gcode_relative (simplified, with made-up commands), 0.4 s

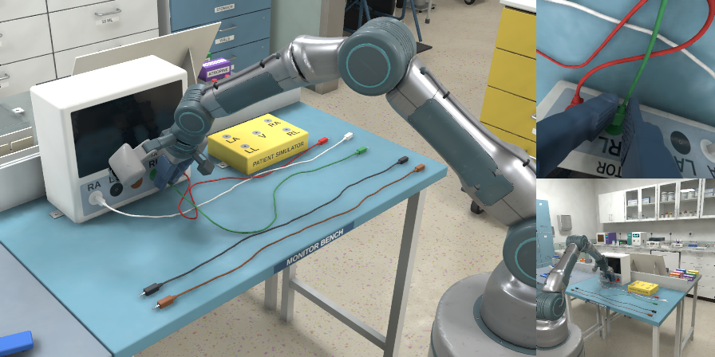R 667 446 49, 48 17 -86, -33 94 0, 11. Base. Camera -559 832 805, 76 -40 -50, -45 -89 3

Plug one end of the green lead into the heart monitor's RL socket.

G91 G1 X12.6 Y4.1 Z1.6 A0.0 B0.0 C0.0 S0.0
M100 (base) -0.3 -0.1 0.0
